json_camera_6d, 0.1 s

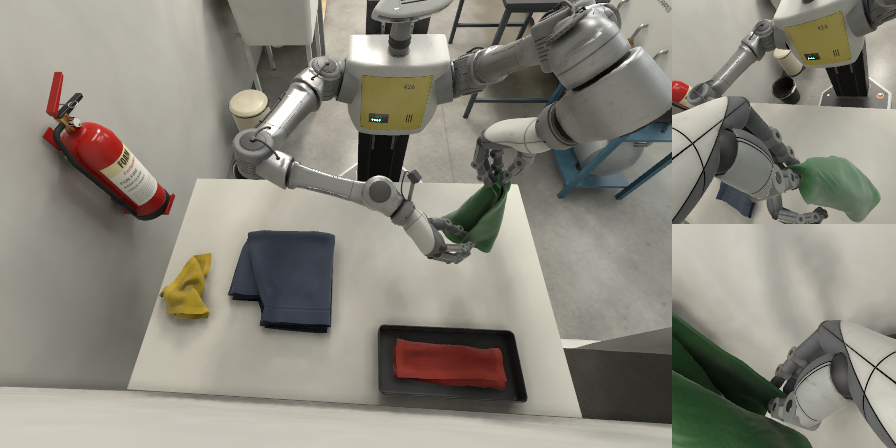R 302 39 729, 94 11 32, 7 87 -49, 11, tips 16 36 134, 25 62 136, 6 64 135, -11 62 132. L 303 -93 589, 16 60 79, 65 54 -54, 0, tips 16 -38 135, 25 -54 136, 7 -54 137, -12 -51 131. Base. Camera 919, -4 -49 -87
{"right": {"position": [0.302, 0.039, 0.729], "rotation": [0.336, -0.480, -0.810, 0.066, 0.870, -0.488], "gripper": 0.011, "thumb": [0.016, 0.036, 0.134], "index": [0.025, 0.062, 0.136], "middle": [0.006, 0.064, 0.135], "ring": [-0.011, 0.062, 0.132]}, "left": {"position": [0.303, -0.093, 0.589], "rotation": [0.747, -0.594, 0.300, 0.647, 0.542, -0.537], "gripper": 0.000, "thumb": [0.016, -0.038, 0.135], "index": [0.025, -0.054, 0.136], "middle": [0.007, -0.054, 0.137], "ring": [-0.012, -0.051, 0.131]}, "base": [0.000, 0.000, 0.000]}

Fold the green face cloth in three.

{"right": {"position": [0.302, 0.037, 0.730], "rotation": [0.336, -0.480, -0.810, 0.066, 0.870, -0.488], "gripper": 0.002, "thumb": [0.017, 0.040, 0.134], "index": [0.025, 0.056, 0.135], "middle": [0.006, 0.059, 0.135], "ring": [-0.011, 0.056, 0.131]}, "left": {"position": [0.303, -0.093, 0.589], "rotation": [0.747, -0.593, 0.299, 0.646, 0.542, -0.538], "gripper": 0.000, "thumb": [0.020, -0.070, 0.121], "index": [0.021, -0.037, 0.128], "middle": [0.006, -0.042, 0.131], "ring": [-0.012, -0.051, 0.131]}, "base": [0.000, 0.000, 0.000]}
